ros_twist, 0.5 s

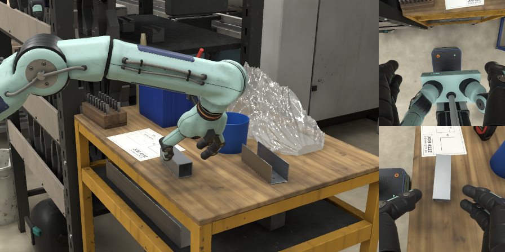R 702 -340 1059, 5 61 -79, 100 -10 -1, 73, tips 0 -49 177, 15 47 178, -15 47 178. L 447 56 1384, 0 0 -100, 0 -100 0, 152, tips 0 92 177, 15 -91 178, -15 -91 178. Camera 97 -1346 1558, 49 80 -35, 86 -52 1

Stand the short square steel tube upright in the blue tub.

right_twist: {linear: {x: 0.002, y: 0.015, z: -0.041}, angular: {x: 0.00, y: 0.00, z: 0.00}}
right_gripper: {position: 0.064}
right_thumb: {thumb_x: 0.000, thumb_y: 0.013, thumb_z: 0.000}
right_index: {index_x: 0.000, index_y: -0.013, index_z: 0.000}
right_middle: {middle_x: 0.000, middle_y: -0.013, middle_z: 0.000}
left_twist: {linear: {x: 0.000, y: 0.000, z: 0.000}, angular: {x: 0.00, y: 0.00, z: 0.00}}
left_gripper: {position: 0.152}
left_thumb: {thumb_x: 0.000, thumb_y: 0.000, thumb_z: 0.000}
left_index: {index_x: 0.000, index_y: 0.000, index_z: 0.000}
left_middle: {middle_x: 0.000, middle_y: 0.000, middle_z: 0.000}
